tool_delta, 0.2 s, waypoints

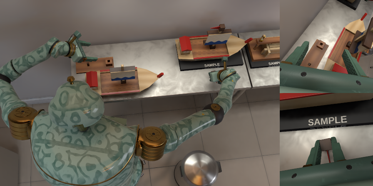R 442 1471 686, -13 86 50, 97 0 25, 23. L -207 1268 702, 64 71 31, 43 0 -90, 80. Base. Camera 2342, 2 93 36, 100 -2 0

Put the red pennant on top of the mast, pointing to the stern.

R500500500500500500477 L500500501 B500500500
